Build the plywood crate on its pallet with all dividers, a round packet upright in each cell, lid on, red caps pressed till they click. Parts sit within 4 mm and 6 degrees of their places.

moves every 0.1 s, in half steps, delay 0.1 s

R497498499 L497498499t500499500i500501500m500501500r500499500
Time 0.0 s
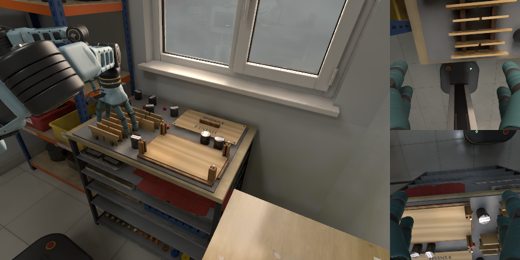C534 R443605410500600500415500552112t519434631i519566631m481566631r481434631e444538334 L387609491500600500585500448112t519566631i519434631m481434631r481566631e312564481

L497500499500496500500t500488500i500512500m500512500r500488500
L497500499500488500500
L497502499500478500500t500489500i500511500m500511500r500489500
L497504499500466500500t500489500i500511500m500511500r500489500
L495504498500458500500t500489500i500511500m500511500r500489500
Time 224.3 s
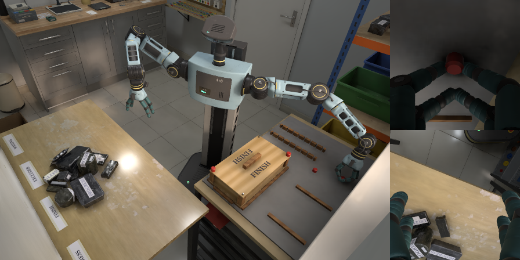C541 R434710529500600500591500459112t519434631i519566631m481566631r481434631e424643604 L688754457475594477568500427014t518514629i519484630m481495626r481505626e654674522

L497474503i500534480m500522486r500478486
L493456502t500480491r500478487
L473446495i500533481m500521487r500479487
L447450488e504468535
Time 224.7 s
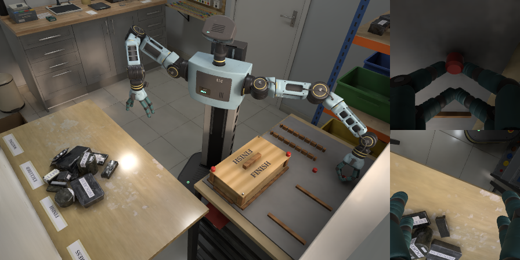C541 R435710529500600500591500459112t519434631i519566631m481566631r481434631e424643604 L688750457475594477568500427014t518514629i519484630m481495626r481505626e654673524

L416460477t500481491i500532482m500520488r500480488e502468537
L389468468t500481492i500531483r500481489
L373474462t500482492m500519489
L366478461i500530484
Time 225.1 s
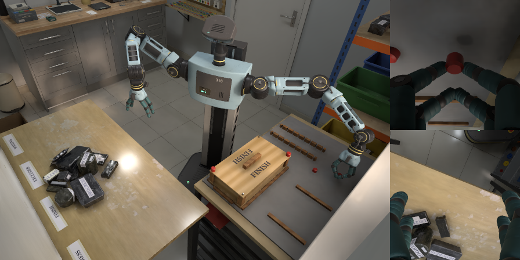C541 R435710529500600501591500459112t519434631i519566631m481566631r481434631e424643604 L676743454475594477568500427015t518515629i519484630m481495627r481505627e654667529

L366478461m500518489r500482489
L365478463
L365478463t501483493i500529485m500517490r500483490
L363478462
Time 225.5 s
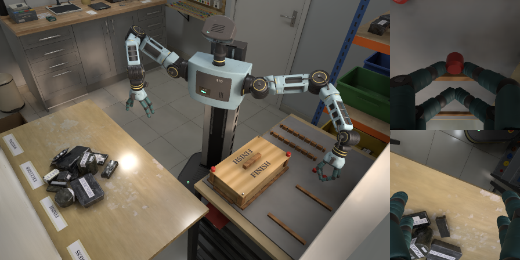C541 R434710529500600501591500459112t519434631i519566631m481566631r481434631e424643604 L652739446475594477568500427015t518515630i519484630m481495627r481505627e653661530

L364480460e497508470
L366480461t500483493
L366478461i500528485
L366478461m500516491r500484491
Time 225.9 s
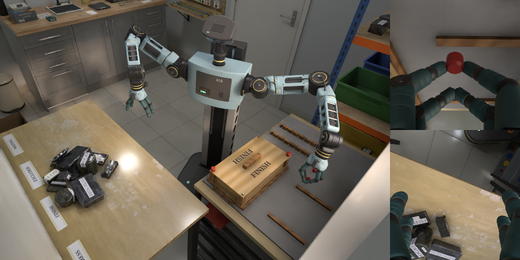C541 R434710529500600500591500459112t519434631i519566631m481566631r481434631e424643604 L632737440475594477568500427015t519515630i519484630m481495627r481505627e652662526

L366478461
L366478461
L366478461
L366478461
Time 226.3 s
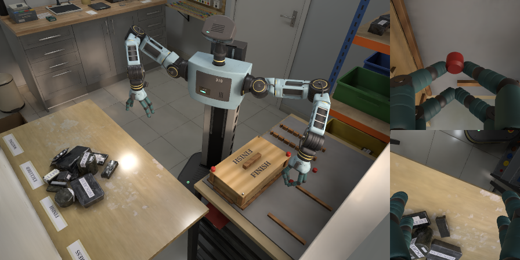C541 R434710529500600500591500459112t519434631i519566631m481566631r481434631e424643604 L609733433475594477568500427015t519515630i519484630m481495627r481505627e651668516

L366478461t500484494
L366478461
L366478461
L366478461e409572409
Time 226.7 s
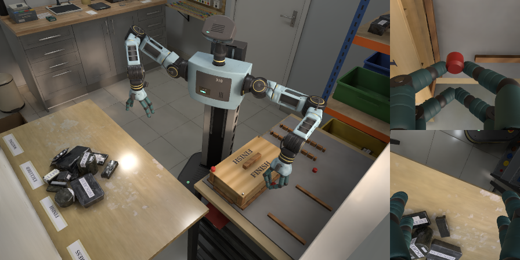C541 R434710529500600500591500459112t519434631i519566631m481566631r481434631e424643604 L587730427475594477568500427015t519515630i519484630m481495627r481505627e644684502

L367478463i500526487m500515492r500485492
L373478465t500485494m500514492r500486492
L396482472i501525487
L427486480i501525488m500513493r500487493
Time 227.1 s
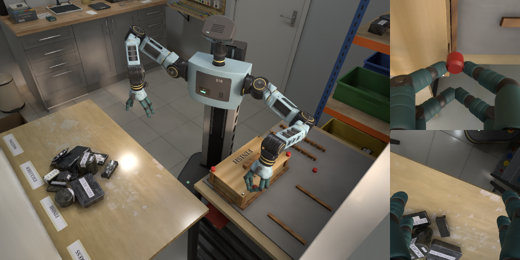C541 R434710529500600500591500459112t519434631i519566631m481566631r481434631e424643604 L565727420475594477568501427015t519515630i519484630m481495627r481505627e629694488

L458492490i501525488
hold
hold
hold
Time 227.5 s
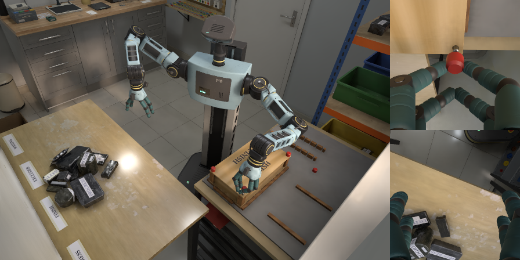C541 R434710529500600500591500459112t519434631i519566631m481566631r481434631e424643604 L555725417475594477568500427015t519515630i519484630m481495627r481506627e620696483

hold
Lt499486494i501524488
hold
L503498503
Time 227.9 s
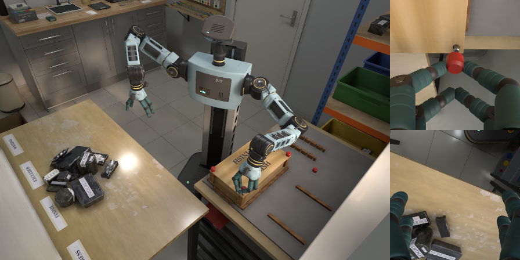C541 R434710529500600500591500459112t519434631i519566631m481566631r481434631e424643604 L555725417475594477568500427015t519515630i519484630m481495627r481506627e620696483

hold
Li501525488
L503500503
hold
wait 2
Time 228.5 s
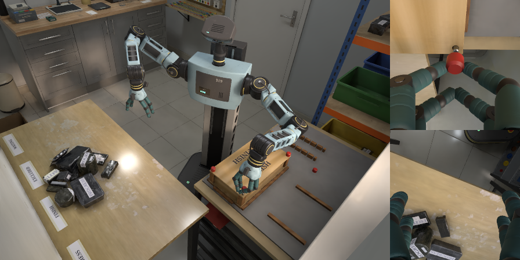C541 R434710529500600500591500459112t519434631i519566631m481566631r481434631e424643604 L556725417475594477568500427015t518515630i519484630m481495627r481506627e621696483

L500506500501500499500
L500514500504500498500
L499520499
L500522500504500501500
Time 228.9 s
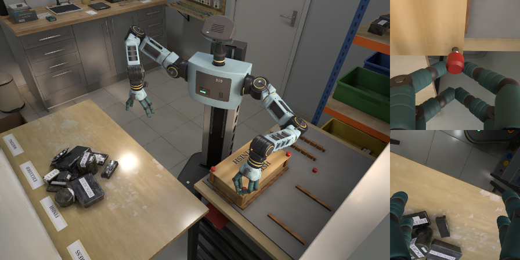C541 R434710529500600500591500459112t519434631i519566631m481566631r481434631e424643604 L556727417475594478568501427015t518515630i519484630m481495627r481506627e620696483

L501520499503500500500
L501518501
L501514501
L501512501
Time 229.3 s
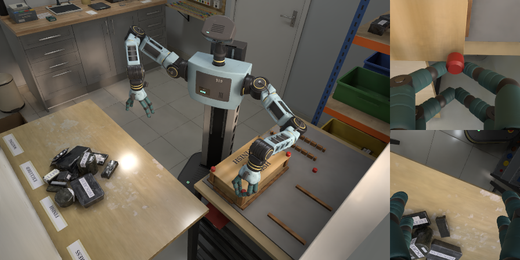C541 R434710529500600500591500459112t519434631i519566631m481566631r481434631e424643604 L556730417475595480568502427015t518515630i519484630m481495627r481506627e620697483

hold
hold
L500500503
hold
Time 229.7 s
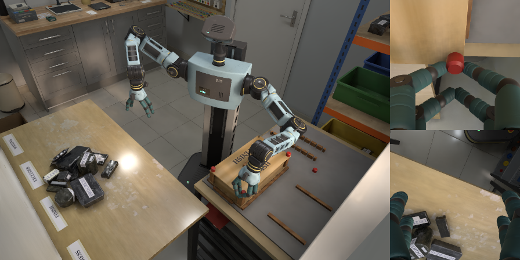C541 R434710529500600500591500459112t519434631i519566631m481566631r481434631e424643604 L556732417475595479568502427015t518515630i519484630m481495627r481505627e620698483

hold
L501498501t500493498i500513495m500507497r500493497
L501494501t500499500i500499500m500501500r500501500
L501484501t500502500i500498500m500498500r500502500
L501472501t500504500i500496500m500496500r500504500
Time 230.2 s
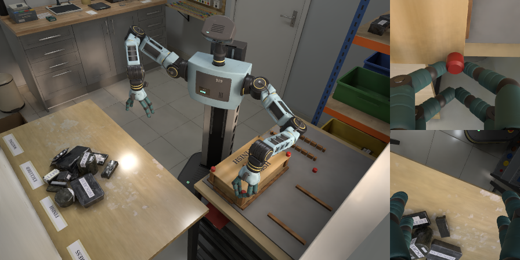C541 R434710529500600500591500459112t519434631i519566631m481566631r481434631e424643604 L556731417475595479568502427018t518516631i519482631m481494628r481507628e620698483

L507466495t500509500i500493500m500488501r500511501
L515470489t500509500i500492500m500486502r500514502
L523482480t501505500i500495500m500487502r500513502
L526492477m500491502r500509502
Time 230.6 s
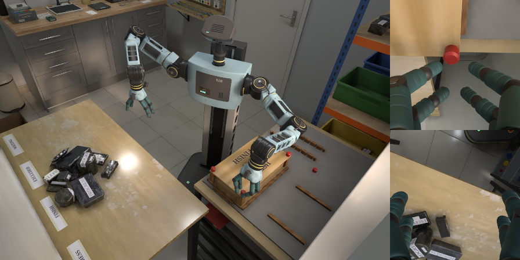C541 R434710529500600500591500459112t519434631i519566631m481566631r481434631e424643604 L557727416475595479568502427033t518525631i519476631m481483629r481517629e619696482

L520506483m500494502
L511514491r500503501
L504520498r500502501
L500522500
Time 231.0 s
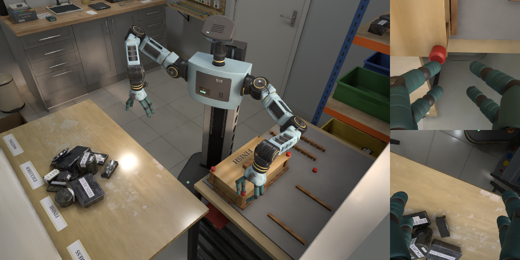C541 R434710529500600500591500459112t519434631i519566631m481566631r481434631e424643604 L560728412475595480568502427034t519525631i519475630m481476631r481524631e619696482

L499524499i500500501m500499500
L500528497
hold
L501526496i500498503
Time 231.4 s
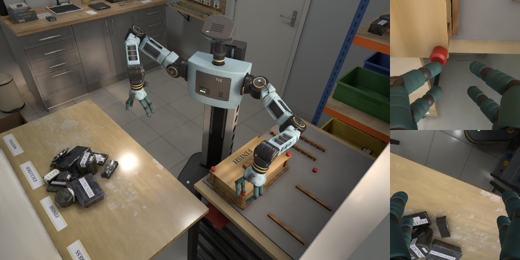C541 R434710530500600500591500459112t519434631i519566631m481566631r481434631e424643604 L559728413474595480568503427033t519525631i519477629m481475631r481525631e618696482

hold
Li500497504
Li500496504
hold
L504522496i500495504
L504516496
L505506497i500494504
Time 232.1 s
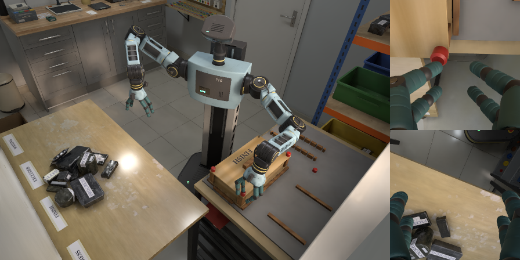C541 R434710530500600500591500459112t519434631i519566631m481566631r481434631e424643604 L559728413474595481568504427033t519525631i519477630m481475631r481525631e618696482

L506496500i500494504
L504484501
L503470503
L500464503
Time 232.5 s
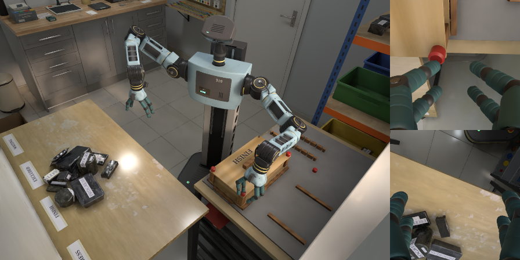C541 R434710529500600501591500459112t519434631i519566631m481566631r481434631e424643604 L560727412475595481568503427036t519525631i519473634m481475631r481525631e619696482

Li500502498
Li500503497
L500496503i500503497
hold
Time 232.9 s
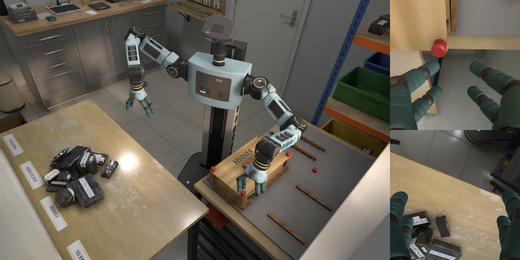C541 R434710529500600500591500459112t519434631i519566631m481566631r481434631e424643604 L560723413475595479568502427035t519525631i519474632m481475631r481525631e619694481

hold
hold
B500500507
B499500518
B498501531
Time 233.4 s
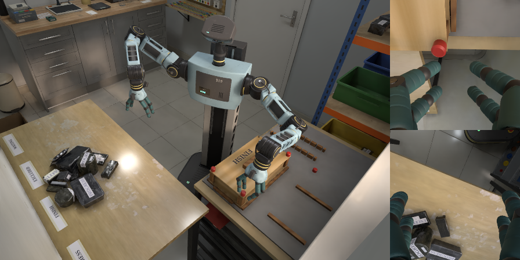C541 R434710529500600500592500460112t519434631i519566631m481566631r481434631e424643604 L561723413475595479569502427035t519525631i519475631m481475631r481525631e619694482

B497501543
B497501554
B496501563
B496501569
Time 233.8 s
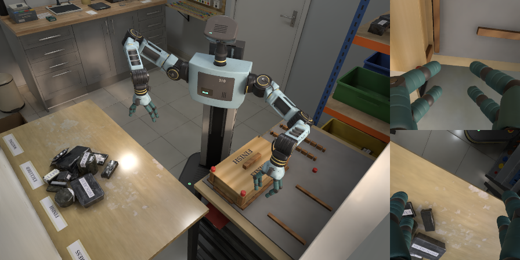C541 R442710517500600500596500471112t519434631i519566631m481566631r481434631e422643590 L582723417478595476577502436035t519525631i519475631m481475631r481525631e632694493

B495501574
B495501576
B495501576
B496501573
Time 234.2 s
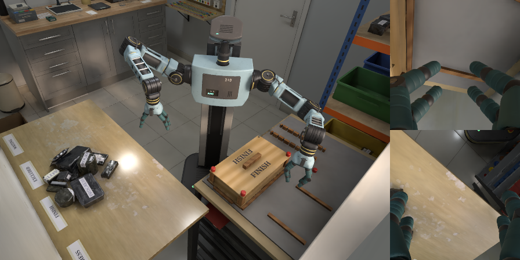C541 R460710499500600501600500493112t519434631i519566631m481566631r481434631e424643566 L618723432484595472589502454035t519525631i519475631m481475631r481525631e650694517

B496501568
B496501561
B497500552
B498500541
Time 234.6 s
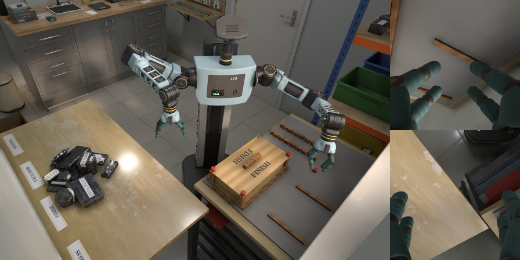C541 R482710484500600501599500515112t519434631i519566631m481566631r481434631e433643540 L651723455490595469597502475035t519525631i519475631m481475631r481525631e663694547

B498500529
B499501516
hold
hold
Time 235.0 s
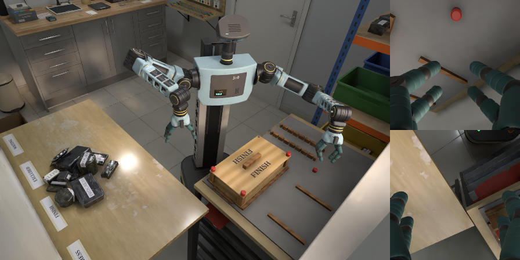C541 R490710481500600500597500523112t519434631i519566631m481566631r481434631e436643534 L660723464493595469599502483035t519525631i519475631m481475631r481525631e665694554

hold
hold
hold
hold
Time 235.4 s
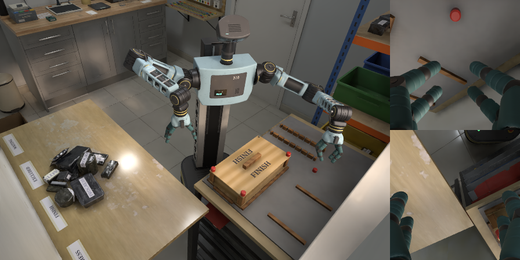C541 R489710481500600500597500523112t519434631i519566631m481566631r481434631e436643534 L660723464493595469598502483035t519525631i519475631m481475631r481525631e665694554

L499514507500506500500
L498530511499516499500
L497556519499528499500
L497574521497536500500
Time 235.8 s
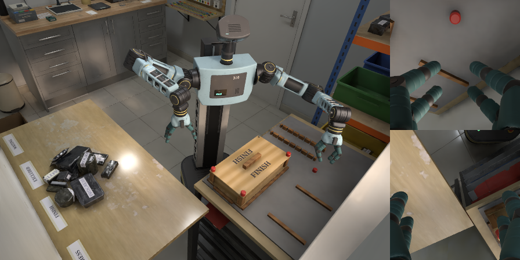C541 R489710481500600500597500523112t519434631i519566631m481566631r481434631e436643534 L660727465491595469597501475035t519525631i519475631m481475631r481525631e666696556

L496586526497542500500
L497588527496542499500
L497576524496536499500
L497558519497528500500
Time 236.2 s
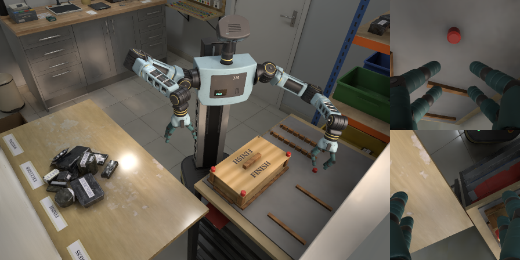C541 R489710481500600500597500523112t519434631i519566631m481566631r481434631e436643534 L659740468485594470590501456035t519525631i519475631m481475631r481525631e667699560

L498534511499518499500
L498516506
hold
hold
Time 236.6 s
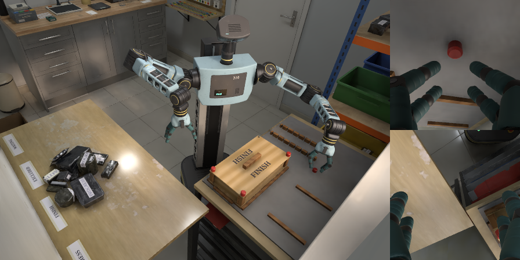C541 R489710481500600500597500523112t519434631i519566631m481566631r481434631e436643534 L659746470482594471585500447035t519525631i519475631m481475631r481525631e667700562

hold
L500506503
L500514503
L500524503
L499528501
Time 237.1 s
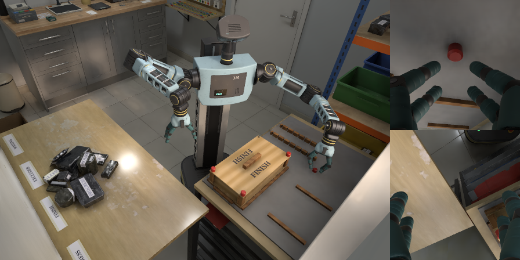C541 R489710481500600500597500523112t519434631i519566631m481566631r481434631e436643534 L659748470482594471585500447035t519525631i519475631m481475631r481525631e667701563

L499528501
L499524501
hold
hold
